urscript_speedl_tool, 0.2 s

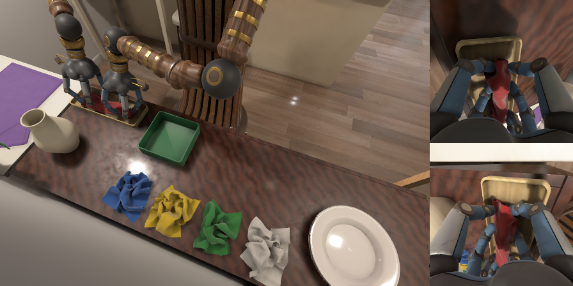R -543 711 590, -10 91 -40, 89 26 36, 42, tips 0 -30 179, 30 0 179, 0 32 179, -30 0 178. L -378 709 529, -18 92 -36, 42 -26 -87, 45, tips 0 32 179, 31 0 179, -1 -33 179, -33 -1 179. Base. Camera 745, 2 88 47, 100 -2 0

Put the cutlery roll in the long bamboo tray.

speedl(in_tool([-0.006, -0.006, -0.004, -0.06, 0.07, 0.00]), a=5) # right
rq_move(193) # right
set_thumb([0.000, -0.012, 0.000]) # right
set_index([0.009, 0.000, 0.002]) # right
set_middle([-0.001, 0.010, 0.000]) # right
set_ring([-0.011, 0.000, 0.000]) # right
speedl(in_tool([-0.005, 0.008, 0.000, 0.03, 0.04, 0.00]), a=5) # left
rq_move(188) # left
set_thumb([0.000, 0.013, 0.001]) # left
set_index([0.012, 0.000, -0.001]) # left
set_middle([-0.006, -0.016, -0.002]) # left
set_ring([-0.016, -0.001, -0.003]) # left
set_base([0.000, 0.000, 0.00])
